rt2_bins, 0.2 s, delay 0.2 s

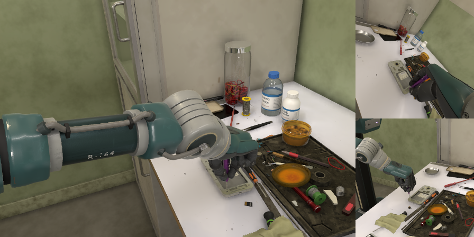R 612 -345 63, 8 10 -99, 86 50 12, 0, tips 15 39 124, 24 55 126, 6 51 125, -10 41 61, -21 40 55. Camera 398 -757 447, 26 83 -49, 94 -33 -8

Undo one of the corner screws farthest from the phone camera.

0 127 129 128 128 128 92 255 128 128 128 128 128 128 128 128 128 128 128 128 128 128 128
